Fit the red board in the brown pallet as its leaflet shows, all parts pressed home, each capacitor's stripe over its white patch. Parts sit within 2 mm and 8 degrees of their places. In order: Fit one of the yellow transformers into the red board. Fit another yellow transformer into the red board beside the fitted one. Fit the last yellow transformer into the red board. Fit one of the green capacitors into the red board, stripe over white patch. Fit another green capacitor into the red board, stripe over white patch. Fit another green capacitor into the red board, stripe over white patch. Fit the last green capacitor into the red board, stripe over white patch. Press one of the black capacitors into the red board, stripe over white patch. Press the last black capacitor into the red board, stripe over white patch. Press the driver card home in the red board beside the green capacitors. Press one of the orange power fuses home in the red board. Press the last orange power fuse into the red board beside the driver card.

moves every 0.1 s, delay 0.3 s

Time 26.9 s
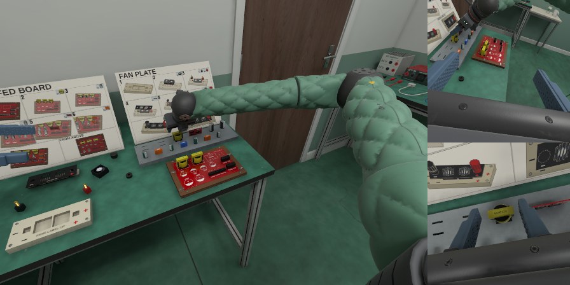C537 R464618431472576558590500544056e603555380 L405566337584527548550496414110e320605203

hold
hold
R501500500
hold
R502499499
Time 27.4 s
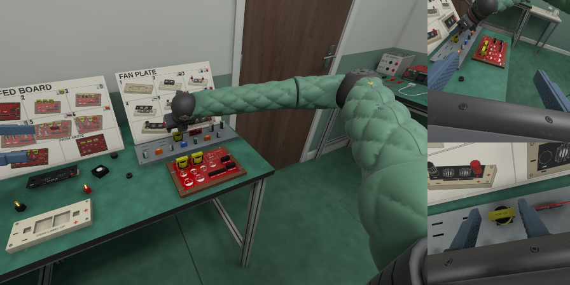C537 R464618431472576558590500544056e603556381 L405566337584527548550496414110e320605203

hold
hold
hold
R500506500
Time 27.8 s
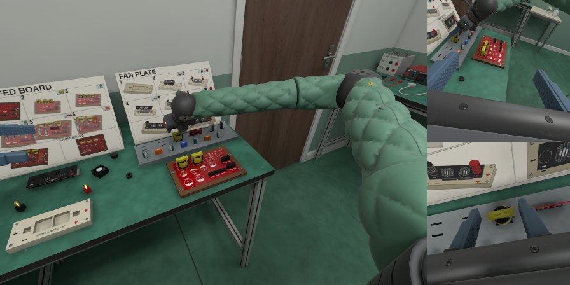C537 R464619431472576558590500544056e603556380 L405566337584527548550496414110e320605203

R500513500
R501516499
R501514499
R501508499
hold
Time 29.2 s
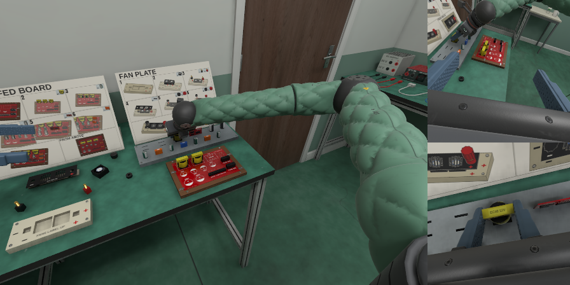C537 R464626431472576558590500544042e603560381 L405566337584527548550496414110e320605203

R513469489e510486496
R525473481e523491491
R536482472e531497486
R542492468e539501482
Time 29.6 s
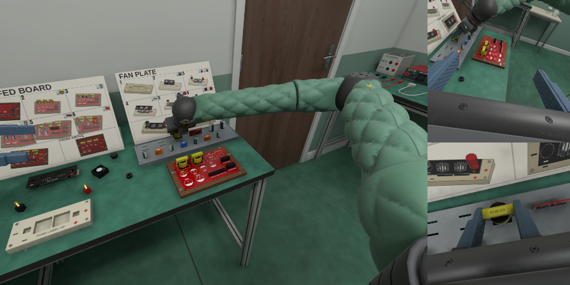C537 R465620430472576558590500544042e604557380 L405567337584527548550496414110e320605203

R543497467e538502481
R542499468e538502479 Le502502505
R541502468e536503478
R538514470500500500500e532511479
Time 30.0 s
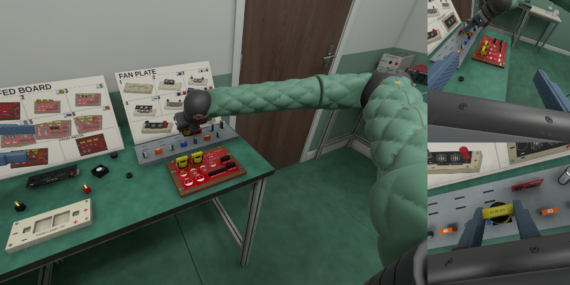C537 R478612420472576558590500544042e618553374 L405566337584527548550496414110e320605204

R531519475e526509482
R521526483e514512489
R509524492e503509498
R502514497
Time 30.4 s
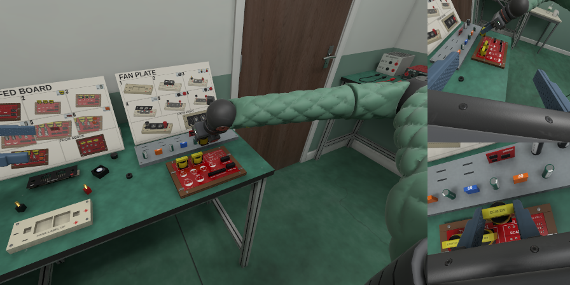C537 R494614407472576558590500544042e634556364 L405567337584527548550496414110e320605204

hold
hold
hold
hold
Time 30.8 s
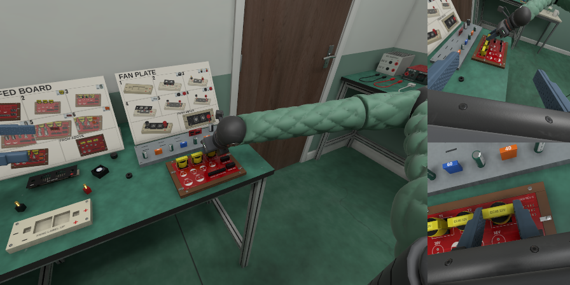C537 R500624403472576558590500544042e639558360 L405566337584527548550496414110e320605204

hold
hold
R499498499
hold
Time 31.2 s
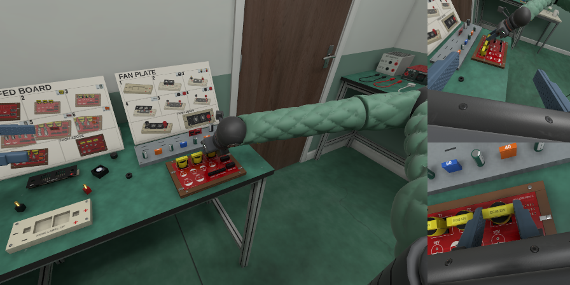C537 R500624403472576558590500544042e639558360 L405566337584527548550496414110e320605204

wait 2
R501499499
R501501499
R501502499
R501502499
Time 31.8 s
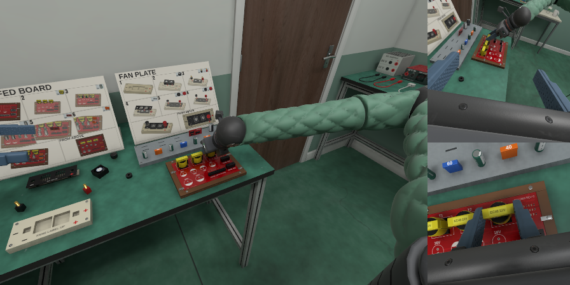C537 R499624403472576558590500544042e639558360 L405566337584527548550496414110e320605204

R500503500
R500504500
R500503499
hold
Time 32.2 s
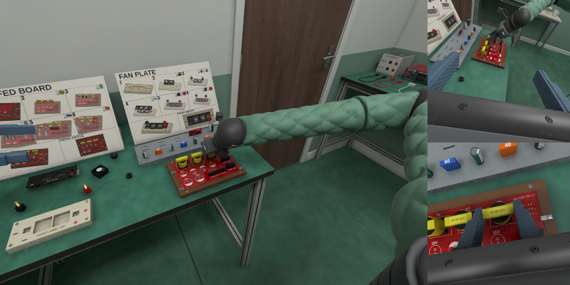C537 R500626403472576558590500544042e639559360 L405566337584527548550496414110e320605204

hold
R500499499
R500499499500500500510
R500498499500500500505
hold
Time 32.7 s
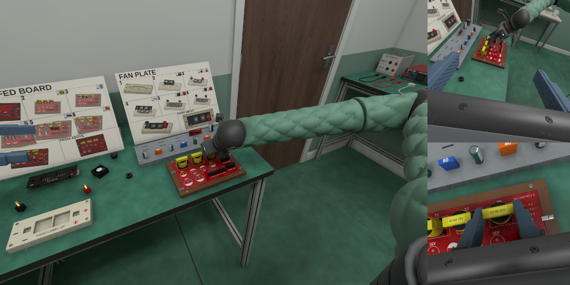C537 R499626403472576558590500544042e639560361 L405566337584527548550496414110e320605204

hold
R501497499
R501487499
R501477502
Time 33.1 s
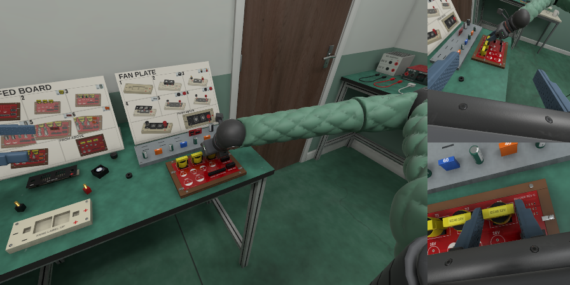C537 R499626403472576558590500544047e638559361 L405566337584527548550496414110e320605204

R504476516500498500500
R508482532499496499500e504492498
R511490544499495499500e502493499
R511496547499495500484e500496501
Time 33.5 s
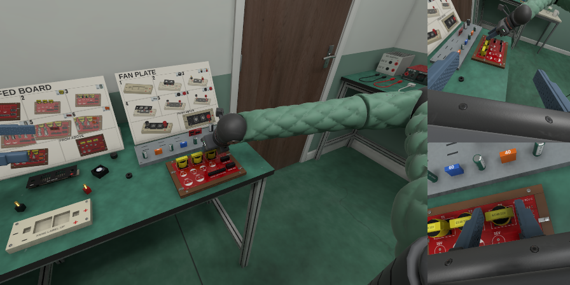C537 R500620404471576558590500544047e639558360 L405566337584527548550496414110e320605204

R512500549499495500500e498498502 Le501502505
R511502545499495500500e494499504
R509506534500496499500
R505509521
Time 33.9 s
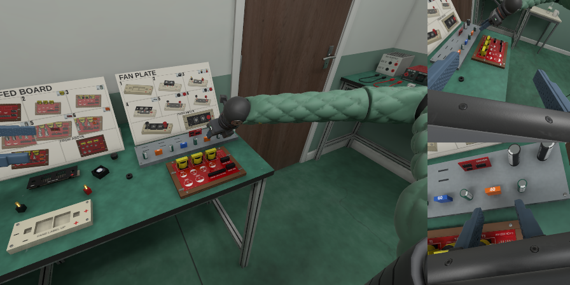C537 R504618425468578554586500551041e642556358 L405567337584527548550496414110e320605204

R502507508500499500500
R501502502
hold
hold
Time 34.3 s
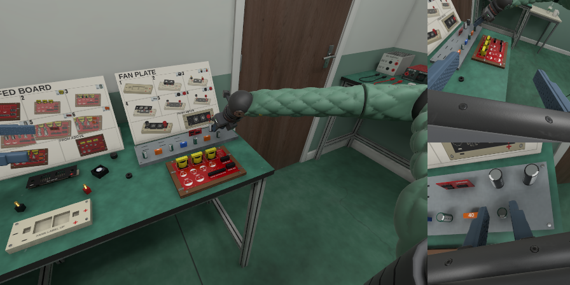C537 R507621436466578552584500555031e641556358 L405566337584527548550496414110e320605204

R500506498
R499513498
R499516499
R500514499
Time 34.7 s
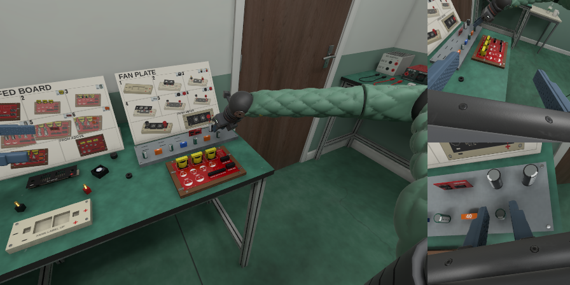C537 R507622436466578552584500555031e641556359 L405566337584527548550496414110e320605204

R501508499
hold
hold
R500498499500500500469
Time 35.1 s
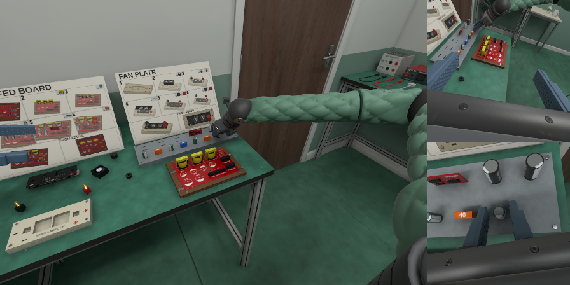C537 R507628436466578552584500555031e640558359 L405566337584527548550496414110e320605204

hold
hold
hold
hold
hold
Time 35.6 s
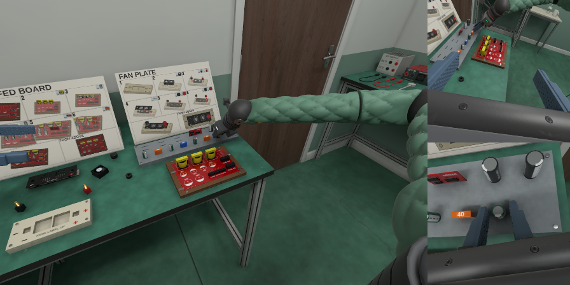C537 R507629436466578552584500555027e640558359 L405566337584527548550496414110e320605204

R500497499
R500491499
R500483498
R499472494e499491502
R498466487e499489500
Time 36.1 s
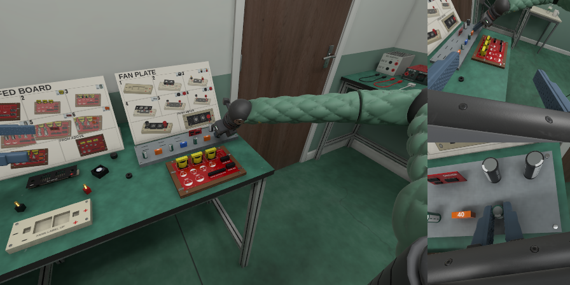C537 R507628436466578552584500555015e640558359 L405566337584527548550496414110e320605204

R496473471e503494498
R494486455e503499497
R492494447e503501498
R492498447e500503500
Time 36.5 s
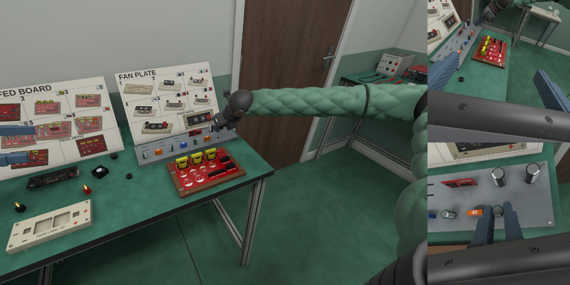C537 R507618432466578552584500555015e642555358 L405567337584527548550496414110e320605203

R492499445e499502501
R493501446e498502502
R493509451e495505506
R494520460e492507507
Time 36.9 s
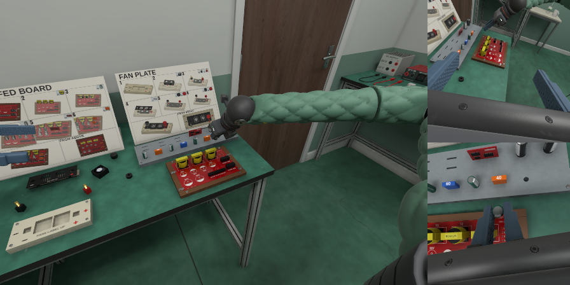C537 R503615411466578552584500555015e644555356 L405567337584527548550496414110e320605204

R496526476
R499525490
R501515498
R501504499
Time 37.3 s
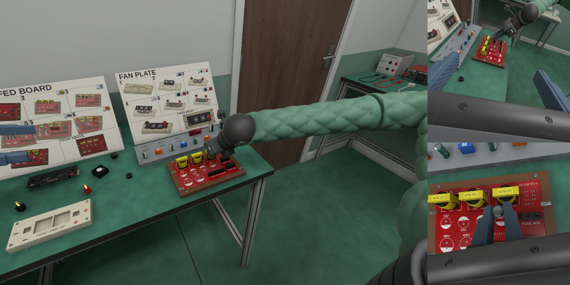C537 R501622392466578552584500555015e643557357 L405566337584527548550496414110e320605204

hold
R500498499
R500499500
R500500500
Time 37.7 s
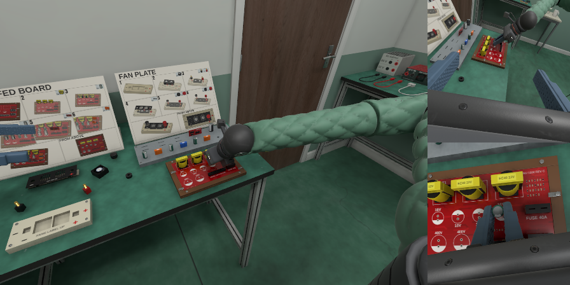C537 R501627391466578552584500555015e643559357 L405566337584527548550496414110e320605204

R501501500500499500500
R501502499
R501503499
R500504499
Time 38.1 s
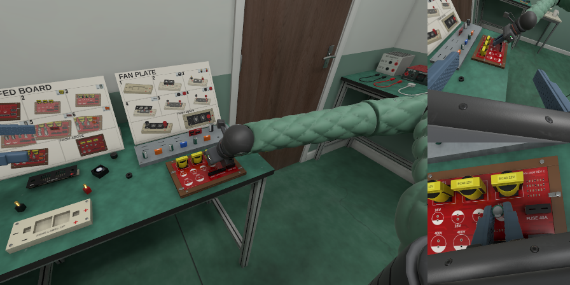C537 R501627392466578552584500555015e643559357 L405566337584527548550496414110e320605204

R500504499
R500502499
hold
hold
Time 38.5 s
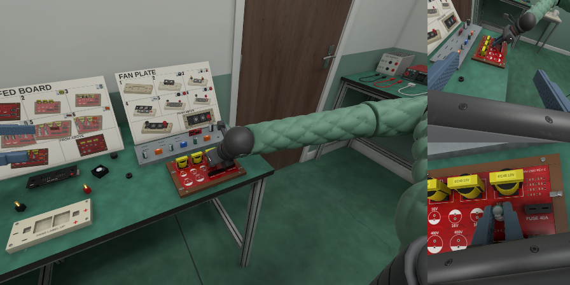C537 R501629392465578552583500555015e643560357 L405566337584527548550496414110e320605204

R500500499
R500499499500500500510
R500498499500500500506
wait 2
R501497498
R501487498
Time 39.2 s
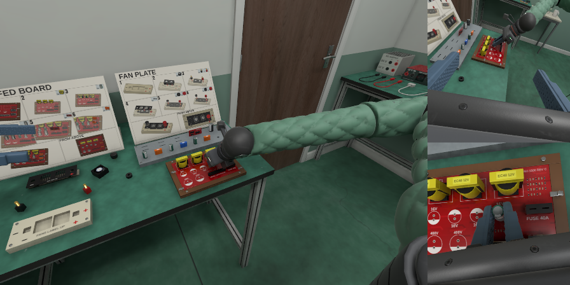C537 R501629392465578552583500555025e643560357 L405566337584527548550496414110e320605204

R498477499
R486471502500498500500
R472473504500497500500e474489522
R458482505500496500500e461490530
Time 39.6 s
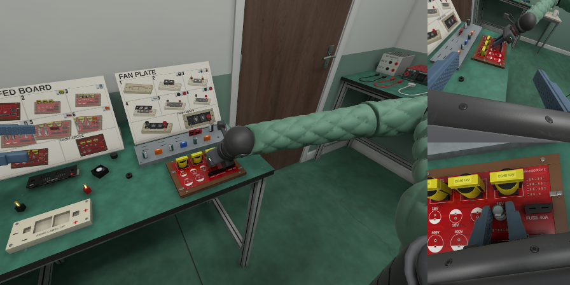C537 R501626391465578552583500555021e644559356 L405566337584527548550496414110e320605204

R451492506500496500509e451496534
R449498507500496500500e450500533
R449497506501496500500e449499530
R450498505501495500500e448498527
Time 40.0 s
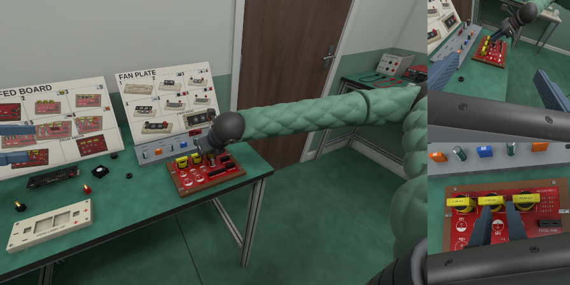C537 R490618393463578550581500559021e635556364 L404566338584527548550496414110e320605204

R449498506500495500500e448501525
R449498507500496501500e449501522 Le501500503
R450500506500496501500e449502519 Le501505506
R450500506501495500500e450502517
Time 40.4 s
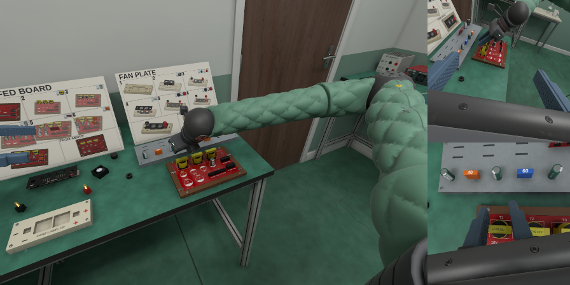C537 R469618396461578548577500564030e615555375 L405567337584527547550496414110e320605204

R454501506501495500500e453504514
R466505504e464507510
R479510502500498501500e475508506
R492508501
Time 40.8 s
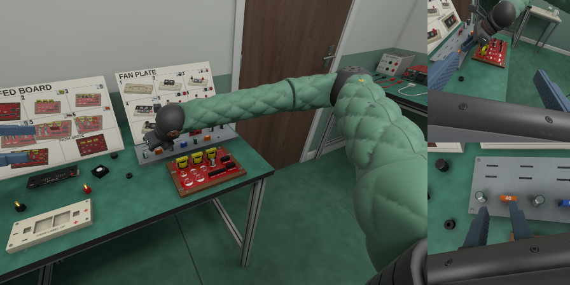C537 R447618399458578545573500568030e595554383 L405567337584527547550495414110e320605204

hold
hold
R501499499
hold
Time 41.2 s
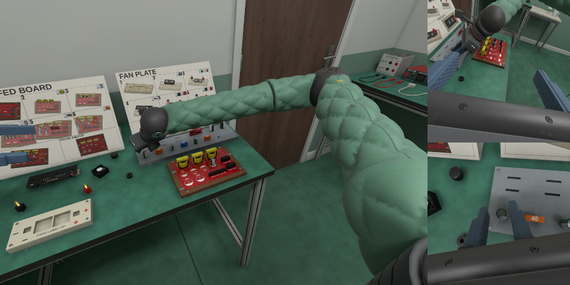C537 R436621401456578544570500571030e585556386 L405566337584527548550496414110e321605203

hold
R502499500
hold
hold
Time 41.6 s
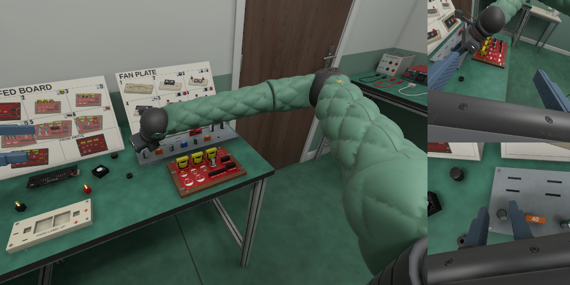C537 R436621401456578544570500571030e585556386 L405566337584527548550496414110e320605203

hold
hold
R502506500
R502514500
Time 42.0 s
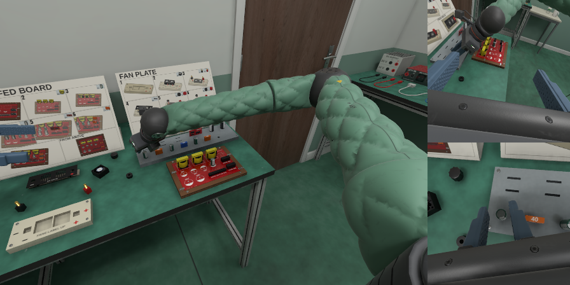C537 R436621401456578544570500571030e585556386 L405566337584527548550496414110e320605203

R502517499
R501515499
R501507499
R501502499
hold
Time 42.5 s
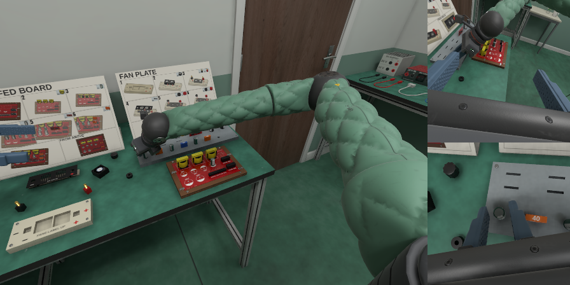C537 R437626401456578544571500571030e585559386 L405567337584527548550496414110e320605204

R501499500500500500470
hold
hold
hold
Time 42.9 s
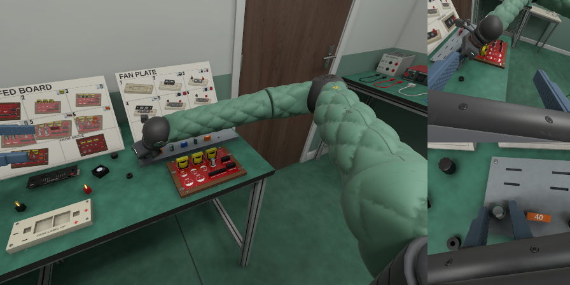C537 R437629401456578544570500571030e585561386 L405566337584527548550496414110e320605203

R502497499
R502492499
R502485499500501500500e497492501
R507475496500504500500e499487501
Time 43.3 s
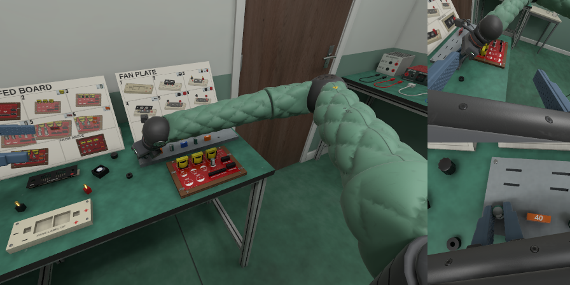C537 R437629401456578544570500571015e585561386 L405567337584527548550496414110e320605203

R514469492500507500500e504488500
R527474485500510500500e515491497
R538481479500511500500e522495495
R546492476500511500500e526500493 Le502505506
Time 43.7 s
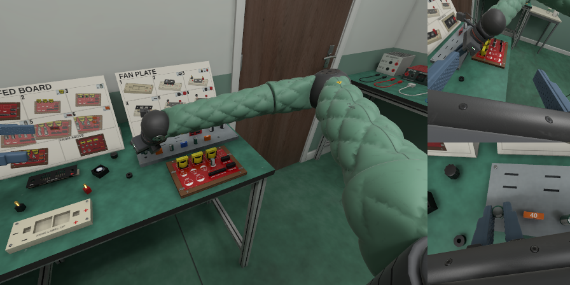C537 R439620399458578546574500567015e587556386 L405566337584527547550495414110e320605203

R547497474500511500500e528501492
R547501474500511500500
R545502475500511499500
R542511477500512499500
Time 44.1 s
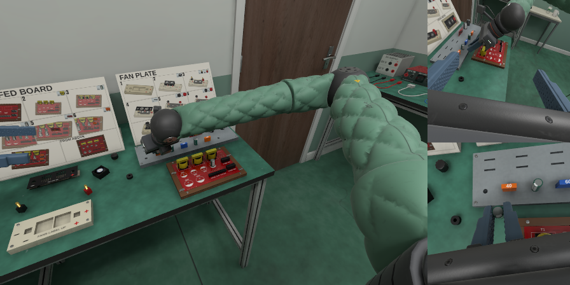C537 R454616391465578552583500556015e595554383 L405567337584527548550496414110e320605203

R536521480500511500500e514514494
R522526488500508500500e503513498
R510524495500506500500
R503515498
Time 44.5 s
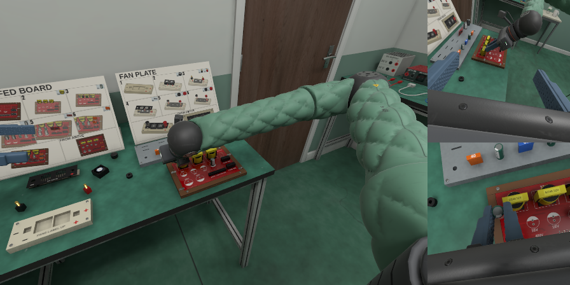C537 R472618381474578557591500542015e606557379 L405566337584527548550496414110e320605204

hold
hold
hold
hold
